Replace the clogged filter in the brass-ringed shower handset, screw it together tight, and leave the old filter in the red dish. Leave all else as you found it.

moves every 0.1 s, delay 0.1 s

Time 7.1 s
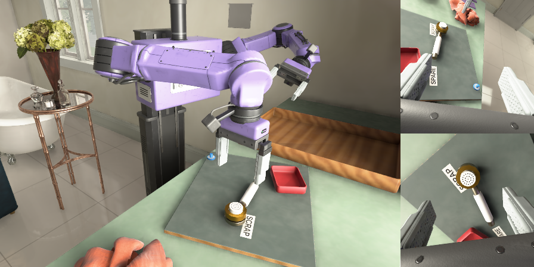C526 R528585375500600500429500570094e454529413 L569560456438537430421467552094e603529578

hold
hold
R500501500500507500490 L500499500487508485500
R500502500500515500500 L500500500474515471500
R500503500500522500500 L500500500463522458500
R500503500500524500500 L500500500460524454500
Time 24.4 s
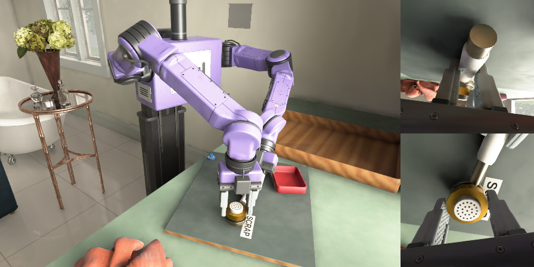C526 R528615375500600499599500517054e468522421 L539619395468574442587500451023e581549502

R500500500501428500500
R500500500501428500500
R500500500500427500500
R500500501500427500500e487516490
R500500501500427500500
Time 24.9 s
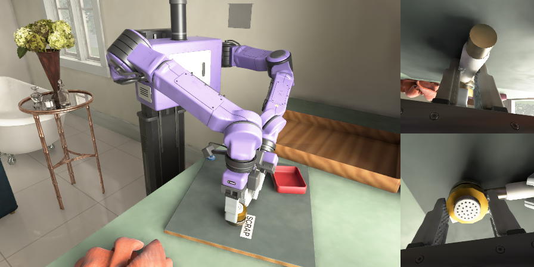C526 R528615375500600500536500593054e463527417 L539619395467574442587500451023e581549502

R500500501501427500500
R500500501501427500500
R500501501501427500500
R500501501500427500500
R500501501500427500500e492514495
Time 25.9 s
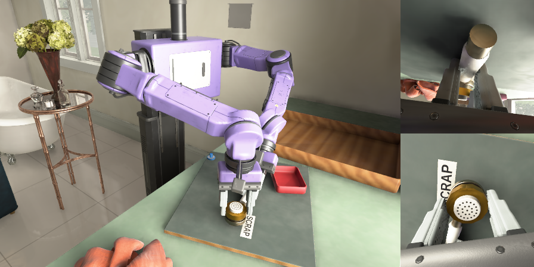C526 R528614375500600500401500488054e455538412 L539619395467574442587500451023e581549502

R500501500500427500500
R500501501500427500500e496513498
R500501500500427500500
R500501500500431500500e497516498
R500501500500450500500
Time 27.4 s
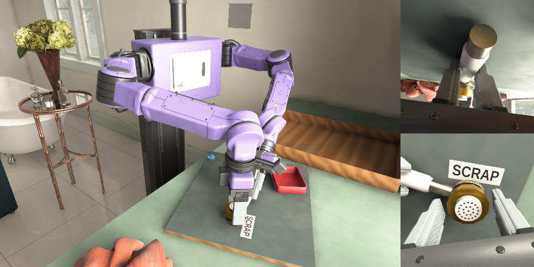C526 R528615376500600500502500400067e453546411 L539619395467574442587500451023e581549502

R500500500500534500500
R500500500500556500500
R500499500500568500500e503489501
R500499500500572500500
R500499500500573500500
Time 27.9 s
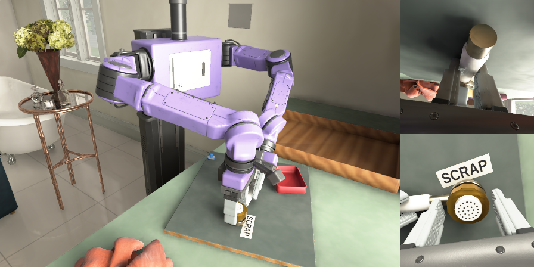C526 R528615376500600500447500416067e454543411 L539619395467574442587500451023e580549502

R500499500500573500500e503488502
R500500500500573501500
R500500500500573501500
R500500500500573501500e506490503
R500499500500573500500
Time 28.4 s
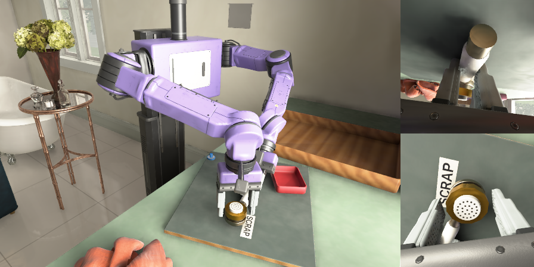C526 R528615375500600500400500502067e456538412 L539619395467574442587500451023e581549502

R500500500500573500500
R500500500500573500500
R500500500500573500500
R500499500500573500500e508487505
R500499500500573500500
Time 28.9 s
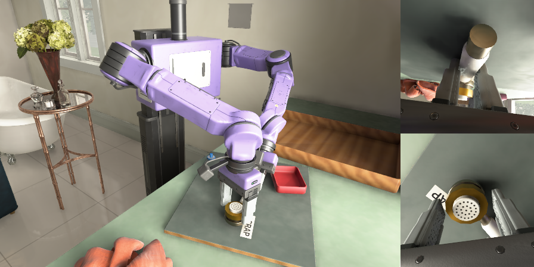C526 R528615375500600500451500587067e458533414 L539619395467574442587500451023e581549502

R500499500500573500500
R500500500500573500500e510487507
R500500500500573500500
R500500500500573500500
R500499500500573500500e512489508
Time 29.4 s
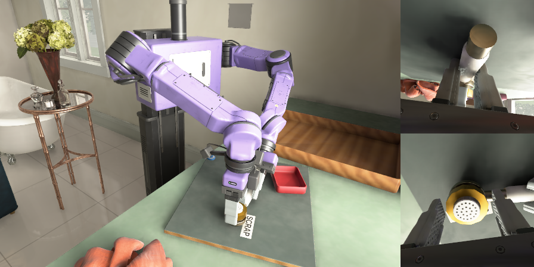C526 R528615375500600500549500587067e462527416 L539619395467574442587500451023e581549502

R500500500500573500500
R500500500500572500500
R500500501500572500500
R500499500500573500500e514490510
R500499500500573500500
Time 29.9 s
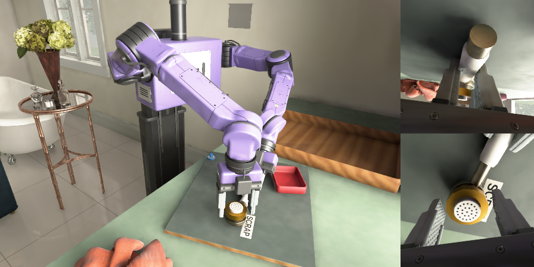C526 R528615375500600500600500503067e468523420 L539619395467574442587500451023e581549502

R500500500500573500500
R500500500500573500500
R500500500500573500500
R500499500500573500500e514495512
R500499500500573500500
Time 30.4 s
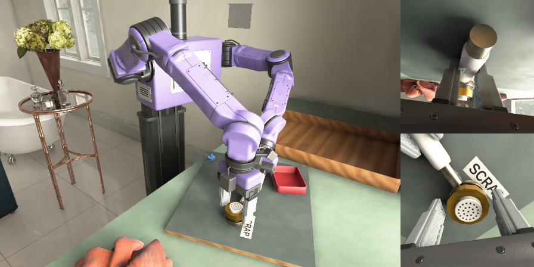C526 R528615375500600500553500415067e474519425 L539619395467574442587500451023e580549502

R500499500500572500500
R500500500500560500500
R501500500500538500500
R500500500500518500500
R500500500
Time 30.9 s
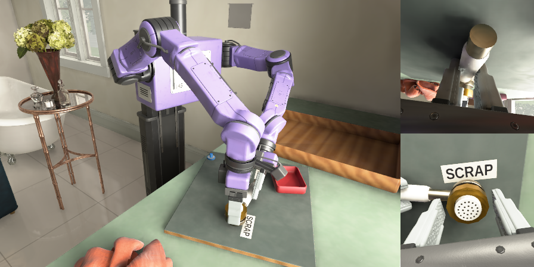C526 R528615375500600500473500404067e479518430 L539619395467574442587500451023e581549502

R500500500500501500478
R500500500
hold
hold
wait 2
R500500501500477500500
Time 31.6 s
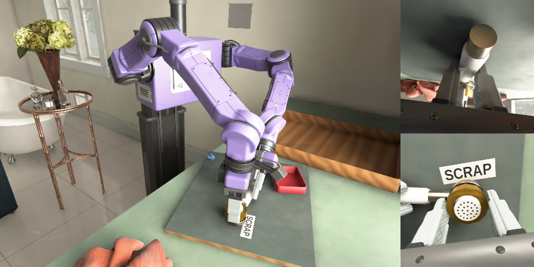C526 R528615375500600500471500404054e480518430 L539619395467574442587500451023e581549502

R500500501500454500500
R500500501500435500500
R500500500500429500500
R500500500500427500500
R500500500500427500500
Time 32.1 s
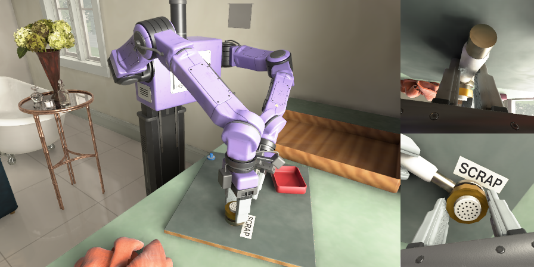C526 R528615375500600500539500408054e477519427 L539619395467574442587500451023e581549502

R500500500500427499500e482505487
R500500500500427499500
R500500500500427499500
R500500500500427500500
R500500501500427500500e483511487
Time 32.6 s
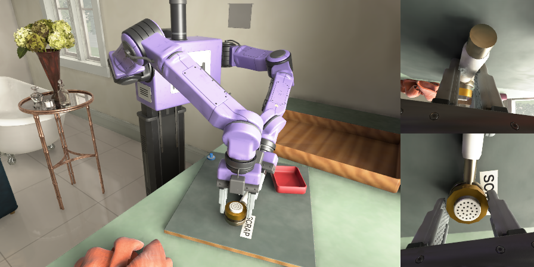C526 R528615375500600500599500486054e470521423 L539619395468574442587500451023e581549502

R500500501500427500500
R500500501501427500500
R500500500501427500500
R500500500501427500500
R500500500501427500500e488514491
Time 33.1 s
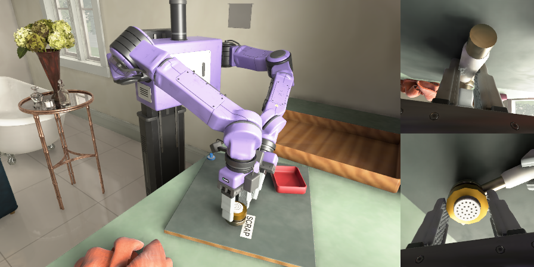C526 R528614375500600500563501578054e464525418 L539619395467574442587500451023e581549502

R500500501500428500500
R500500501500428500500
R500500501501427500500e488515493
R500500501501427500500
R500500501501427500500
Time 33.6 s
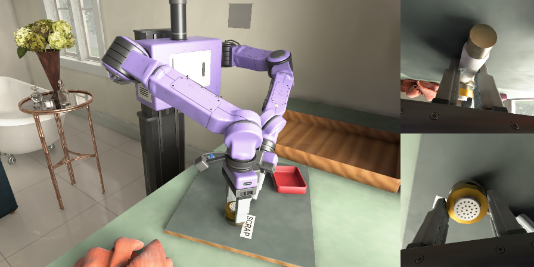C526 R528614375500600499466500594054e460530415 L539619395467574442587500451023e581549502

R500500500501427500500
R500500501500427500500e491514495
R500500501500427500500
R500500501500427500500
R500500501500427500500e495514496
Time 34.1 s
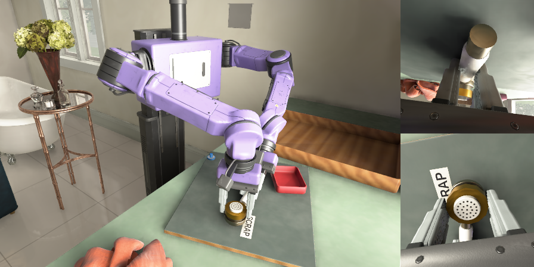C526 R528614375500600500402500519054e456536412 L539619395467574442587500451023e581549502

R500500501500427500500
R500500501500427500500
R500500500500427500500e498514497
R500500500500427501500
R500500500500427501500
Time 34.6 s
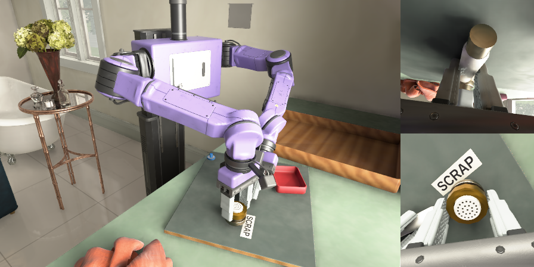C526 R528614375500600500433500426054e454541411 L539619395467574442587500451023e581549502

R500499501500431500500e498513498
R500496501500450500500
R500494501500472500500
R500493501
hold
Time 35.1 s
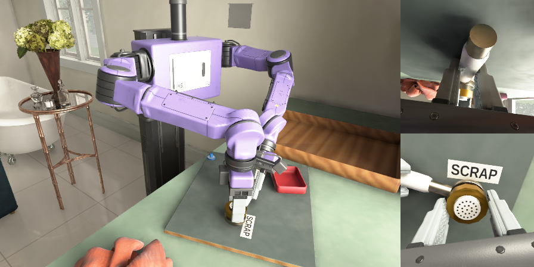C526 R528614375500600500501500400054e453545411 L539619395467574441587500451023e581549502

hold
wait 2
R500501501
R500504501501500500512
hold
hold
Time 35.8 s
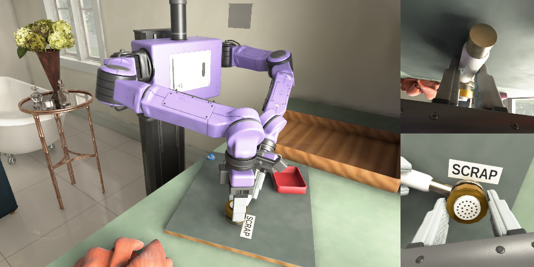C526 R528614375500600499502500400054e453545411 L539619395467574441587500451023e581549502

hold
R500501500500504500500
R500501500500523500500
R500500500500546500500
R500500500500564500500e503491501
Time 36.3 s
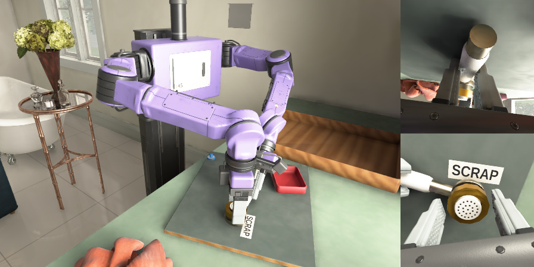C526 R528614376500600500497500400066e453545411 L539619395467574442587500451023e581549502

R500500500500571500500
R500500500500573500500
R500500500500574500500e503489502
R500499500500574500500
R500499500500574500500
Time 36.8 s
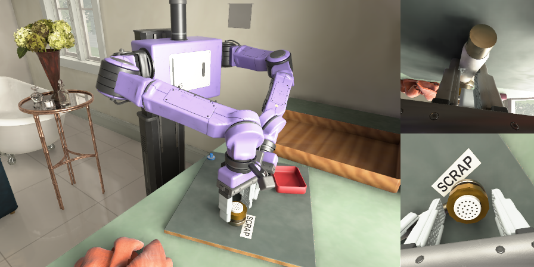C526 R528614375500600500417500445066e455540411 L539619395467574441587500451023e581549502

R500499500500574500500
R500499500500574500500e505488503
R500500500500574500500
R500500500500573500500
R500500500500573500500
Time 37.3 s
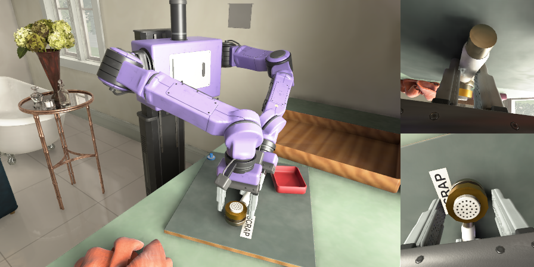C526 R528614375500600500410500544066e457535413 L539619395467574442587500451023e581549502

R500500501500573500500e508487505
R500500500500574500500
R500500500501570500500
R500500500501551500500
R500499500500528500500
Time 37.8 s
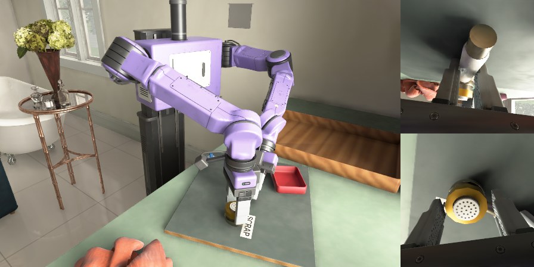C526 R528615375500600500492500600066e460530415 L539619395467574441587500451023e581549502

hold
R499499500500502500479
hold
hold
hold
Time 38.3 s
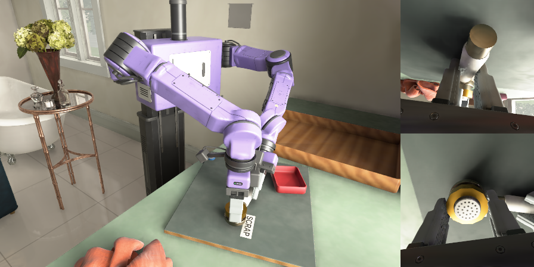C526 R528614375500600500517500599053e461528416 L539619395467574442587500451023e581549502

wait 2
R500500501500477500500
R500500501500454500500e493511494
R500500501500434500500
R500500500500428500500
R500500500500426500500
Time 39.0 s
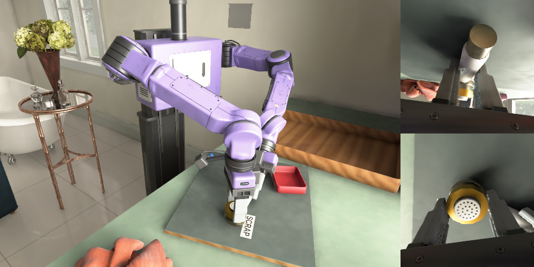C526 R528614375500600500479500598053e459530415 L539619395467574442587500451023e581549502

R500500500500426500500e492514495
R500500501500426500500
R500500501500426500500e492516495
R500500501500426500500
R500500501500427500500
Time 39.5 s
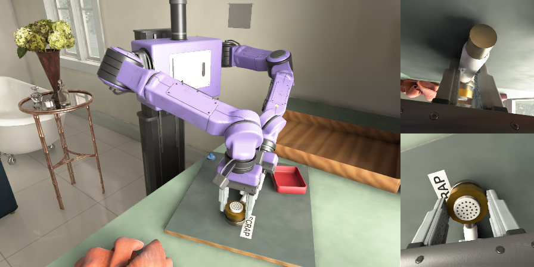C526 R528614375500600500405500531053e456536412 L539619395467574442587500451023e581549502

R500500501500427500500
R500500501500426500500e495515497
R500500501500426500500
R500500500500426500500
R500500500500426500500
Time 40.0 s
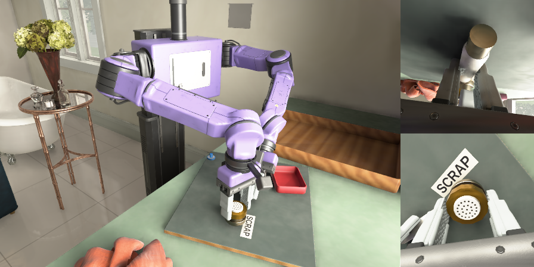C526 R528614375500600500425500433053e454542411 L539619395467574442587500451023e581549502

R500499500500430500500e496510499
R500496500500449500500
R500493500
hold
hold
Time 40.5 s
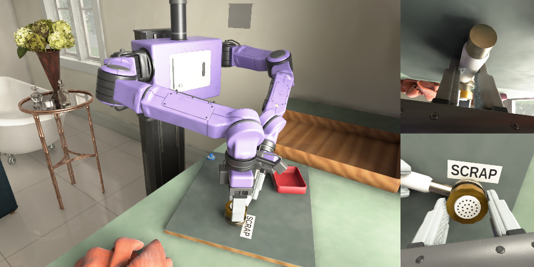C526 R528613375500600500501500400053e453545411 L539619395467574442587500451023e581549502

R500498501
hold
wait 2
R500489500500503500500
R501479500500507500500
R509471499500513500500
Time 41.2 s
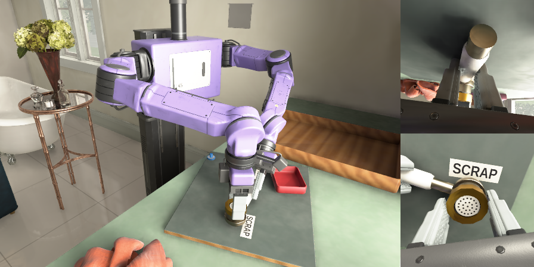C526 R528612375500600500502500400053e453544411 L539619395467574442587500451023e581549502

R519473499500518500500
R536483497500522500500
R548495495500523500500
R549515495500524500500
R540531496499524500500
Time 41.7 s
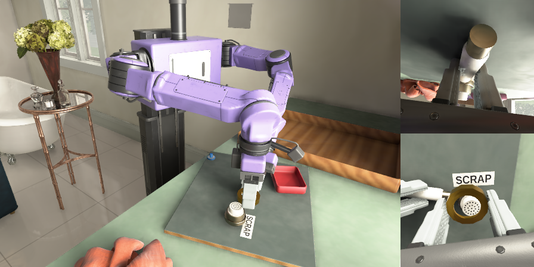C526 R537603374500600501477501403053e464541414 L539619395468574442587500451023e581549502

R525542498499524500500
R511543498499523499500
R503536499499517499500
R500526499499511499500
R500515500500505500500
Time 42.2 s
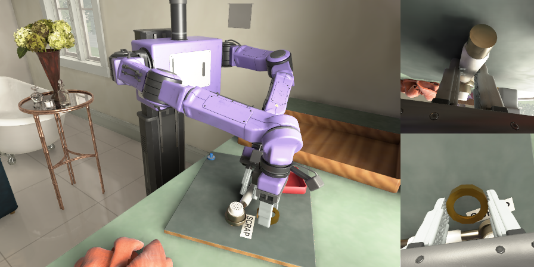C526 R547618373500600500447500415053e480550422 L539619395467574442587500451023e581549502

hold
R500502500500501500500
hold
hold
hold
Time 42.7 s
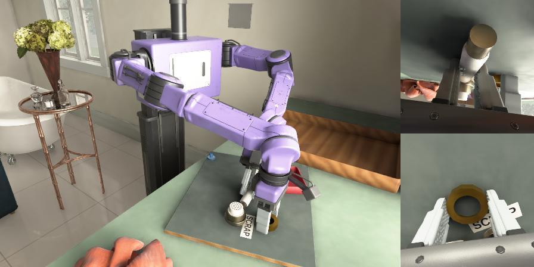C526 R548621373500600500444500417053e481552422 L539619395467574442587500451023e581549502

R500500500500500500512
hold
hold
R500500501
R500495501
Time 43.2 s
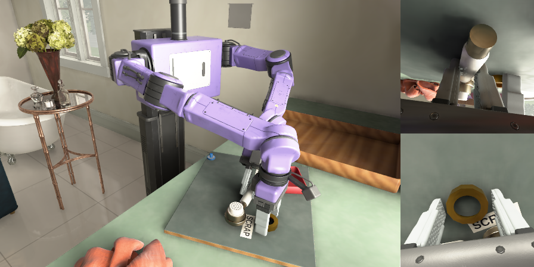C526 R548621373500600500443500418065e481552422 L539619395467574442587500451023e581549502

R500487500499502500500e493494496
R499479499496505499500e485487489
R498475498492511497500
R496473498490514495500
R492474499488517494500
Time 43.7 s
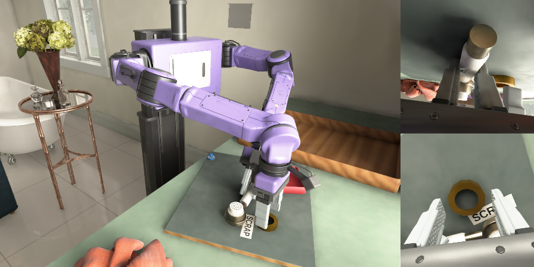C526 R547615373502600495438497422065e477548420 L539619395467574442587500451023e581549502

R487477500488517493490
R482481500488518493500
R478487501489517492500
R476492501489517491500
R475496502489517491500
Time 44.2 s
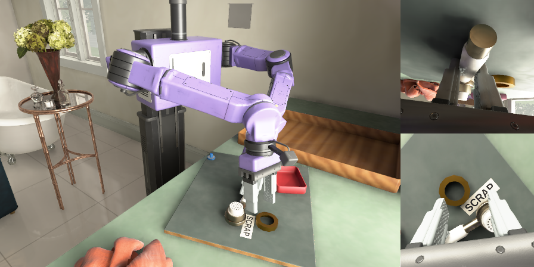C526 R541607373508597476420492440055e461536414 L539619395467574442587500451023e581549502

R474498502489517490500
R474499502490516490500e465489497
R475499502490516489500e466492498
R481500502492513490500
R489500502
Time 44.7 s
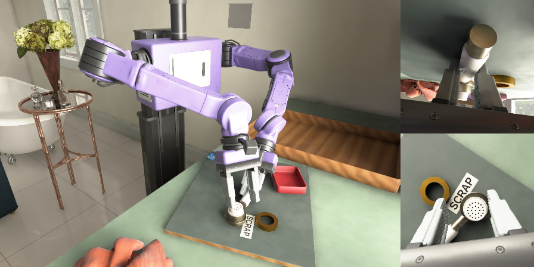C526 R531606373515590459408497461055e446530412 L539619395467574442587500451023e581549502

R496500501
hold
hold
R499506500500500500492
R499512500
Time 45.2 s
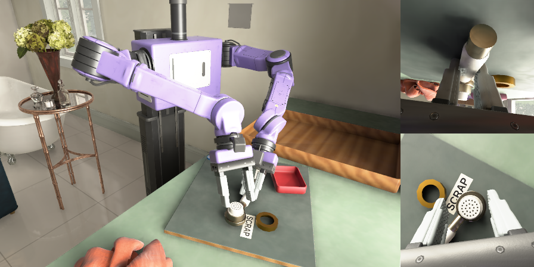C526 R529606373516588456406500466055e442529412 L539619395467574442587500451023e581549502

R499516500
R500514499
R501509500
hold
hold
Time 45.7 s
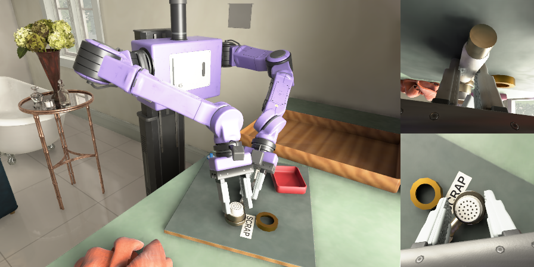C526 R529611373516588456406500466047e443531412 L539619395467574442587500451023e581549502

R500500500500501500480
hold
hold
hold
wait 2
R500490500
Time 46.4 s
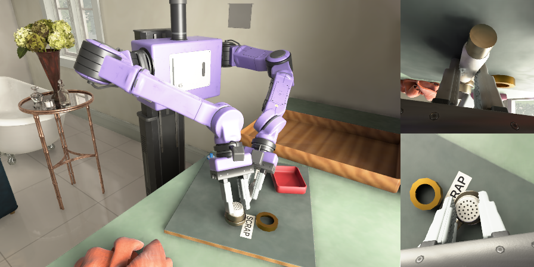C526 R529611373516588456406500467032e444531412 L539619395467574442587500451023e581549502

R498481501500499501500
R491475502500496500500
R480477503500492500500e468497501
R464486504500490500500
R452496505500489500500
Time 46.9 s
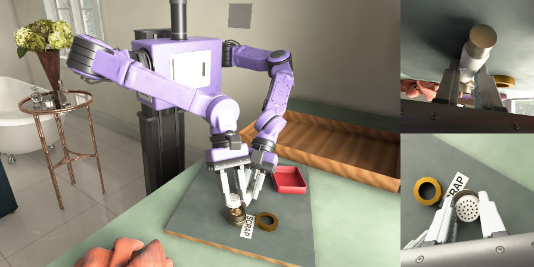C526 R526604374518588456408500462032e439528412 L539619395467574442587500451023e581549502

R450513506501489501500
R459527506501489500500
R474537504500490501500
R487539502500492500500
R496533501
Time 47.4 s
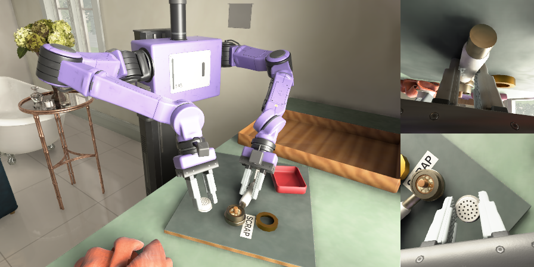C526 R509611376524588460414500448032e419534414 L539619395467574442587500451023e581549502

R499523501
R500513501500499500500e502508498
Re501505499
R500502500
hold
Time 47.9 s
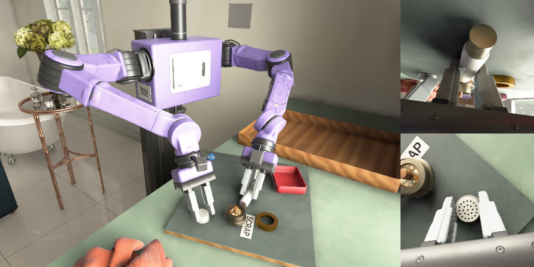C526 R509619376525588461416500445032e419537413 L539619395467574442587500451023e581549502

hold
R500501500500500500513 L500500500500500500513
hold
hold
hold
R500498500 L500497500
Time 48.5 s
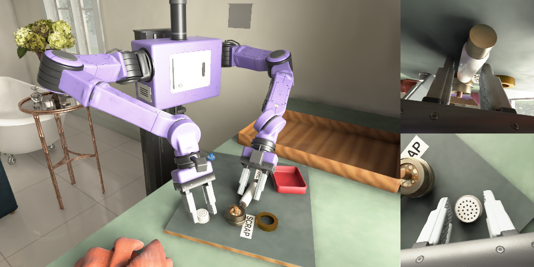C526 R508620376526588461416500445045e419537413 L539619395468574442587500451036e581549502

R500492500501501500500 L498485497
R500485500502503500500 L497472493
R501480501506508499500 L494473488498500501500
R502479502509514498500 L492482485497500502500
R505481502512518498500 L489494481496500502500
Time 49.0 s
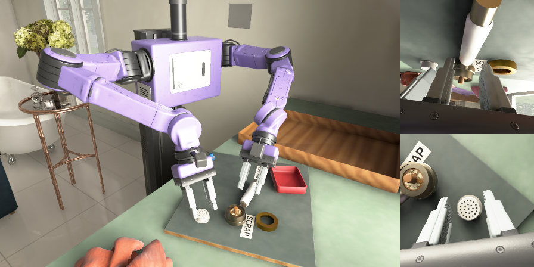C526 R508615376524590463414502450045e419536414 L538612393467574441587500451036e580546502

R508483501513520498497 L488498477496500503500
R511485500514521499500 L489500477495500503500
R513487499513521500500e524491497 L490500481495500502472
R516490500513522500500e529494496 L493503488
R518493500512522501500 L497507494
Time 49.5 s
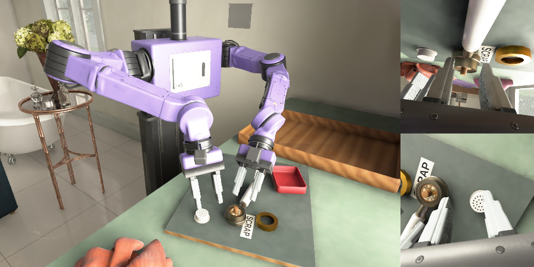C526 R512609376517595474403511477042e425531413 L534611384465569437587500451036e574551498

R519496500512522501500 L499513498
R519498499511522501500 L501517500
R519500499511522502500 L501520500
R519500499511522502500 L500520501
R519501498511522503500 L501521501501500500500
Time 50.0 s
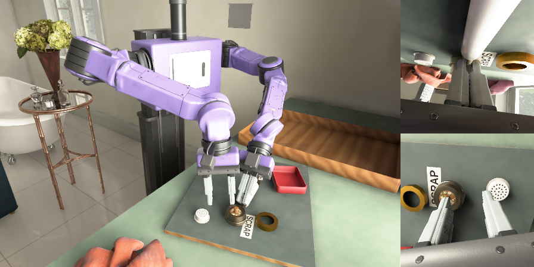C526 R519607376509599486401510511042e438529412 L533614383464567435587500451006e572554497

R520503496510522504500
R520505495510522505500 L501520500
R519505496509521505500
R514504497507515503500
hold
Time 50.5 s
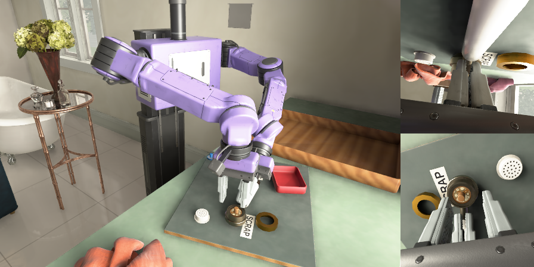C526 R527607376501600498409501541042e454530413 L533615383464565434588500452007e572555497

hold
hold
hold
R502503496
R502504496500500501477
R502510494
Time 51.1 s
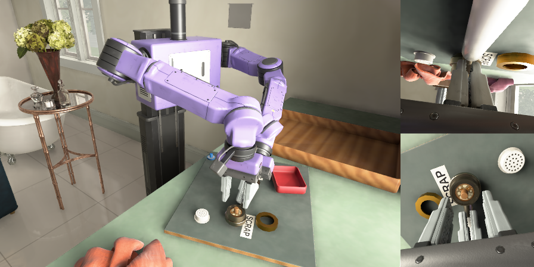C526 R528607376500600500411500545041e457531414 L533615383464565434588500452007e572555497

R503516492
R503520492
R502520493
R501514495
hold
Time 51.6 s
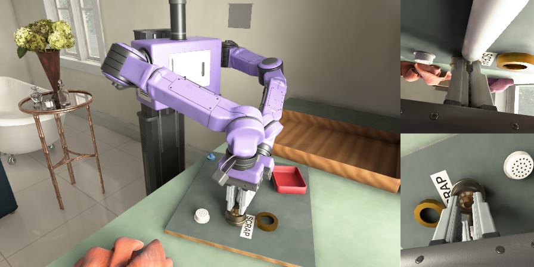C526 R528613375500600500411500545019e459534414 L533615383464565434588500452007e572555497

hold
R502504497501500500481
hold
hold
hold
